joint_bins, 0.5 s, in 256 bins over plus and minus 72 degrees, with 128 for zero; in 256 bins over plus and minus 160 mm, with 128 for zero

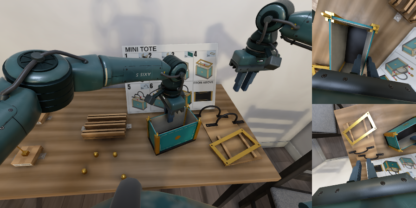R joints 99 64 -90 97 -86 98 -144, 463 -353 221, 0 -1 -100, 5 100 -1, 17. L joints 93 -13 -109 57 -77 75 -8, 479 -118 95, 1 1 -100, 97 24 1, 17. Torso joints 389. Base. Head -9 43. Camera 111 -13 522, 72 -11 -69, -15 -99 0

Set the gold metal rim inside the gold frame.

127 130 128 131 127 127 136 132 136 131 133 132 131 134 128 39 128 128 128 128 128 128
